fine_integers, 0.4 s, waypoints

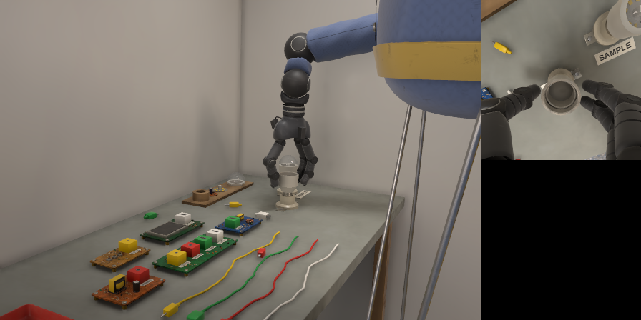R 442 -740 83, 5 -3 -100, -63 -78 0, 68, tips 0 -46 176, 15 44 178, -15 45 178. Base. Camera 137 569 408, 32 -93 -20, -94 -33 2
44196,-73953,8262,29494,-10379,838,6769,0,-4560,17650,1517,4450,17815,-1517,4467,17800,0,0,0

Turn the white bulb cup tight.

44358,-73963,8323,29776,-9904,167,5515,0,-3897,17652,1517,3799,17818,-1517,3817,17803,11,11,-3
